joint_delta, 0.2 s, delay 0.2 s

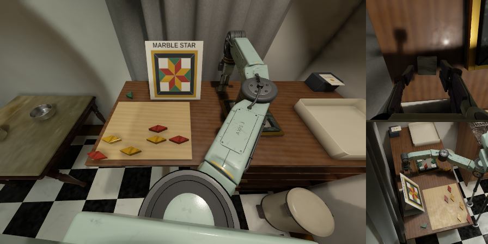R joints 36 99 -92 43 -83 95 99, 895 -168 848, 0 0 -100, -100 2 0, 59. Torso joints 581. Base. Camera 231 7 1303, 61 6 -79, 10 -100 0

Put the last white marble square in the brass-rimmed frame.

R506488496514496487507500 B500500500
